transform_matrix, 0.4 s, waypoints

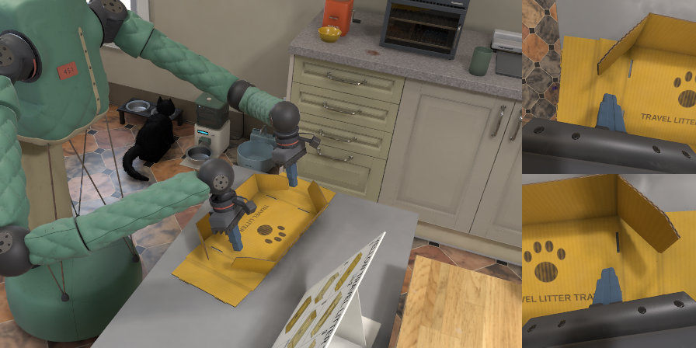R 845 -247 31, 31 1 -95, 3 -100 0, 0. L 875 57 55, 25 -5 -97, -20 -98 1, 0. Camera 1305 -1240 1010, -31 76 -57, 91 42 6
right matrix: 0.949 0.029 0.314 0.845 0.028 -1.000 0.008 -0.247 0.314 0.002 -0.949 0.031; gripper: 0.000
left matrix: 0.949 -0.195 0.246 0.875 -0.187 -0.981 -0.054 0.057 0.252 0.005 -0.968 0.055; gripper: 0.000

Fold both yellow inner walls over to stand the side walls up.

right matrix: 0.988 -0.053 0.142 0.835 -0.051 -0.999 -0.012 -0.353 0.142 0.004 -0.990 0.042
left matrix: 0.980 -0.177 0.086 0.891 -0.176 -0.984 -0.015 0.132 0.088 0.000 -0.996 0.043
